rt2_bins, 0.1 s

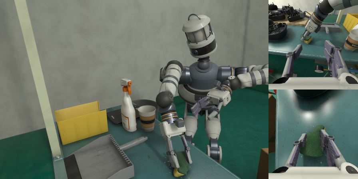R 698 -67 755, 47 33 -82, 58 -81 1, 44. L 497 1 853, 74 -56 -37, -60 -80 0, 70. Camera 1291 -8 1230, -89 -33 -31, -32 94 -8

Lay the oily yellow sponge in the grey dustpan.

0 125 122 128 127 128 127 166 128 128 128 128 128 128 107
